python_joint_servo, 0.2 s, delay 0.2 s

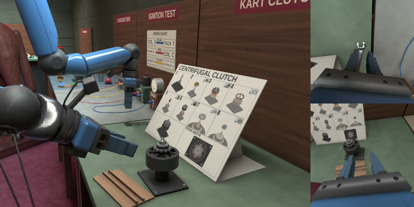R joints -7 -4 99 50 -55 120, 529 -25 1006, 54 69 -48, 79 -62 0, 44. L joints 54 7 93 -2 -104 -26, 302 533 933, -6 -3 -100, -47 88 0, 27. Torso joints 826. Base. Camera 744 -508 1234, -28 93 -25, 96 30 2
right.servo_j([-0.114, -0.074, 1.723, 0.866, -0.953, 2.089])
right.gripper.move(0.044)
left.servo_j([0.943, 0.123, 1.632, -0.031, -1.811, -0.455])
left.gripper.move(0.027)
torso.move(0.826)
base.move(0.000, 0.000, 0.000)

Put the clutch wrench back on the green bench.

finish()
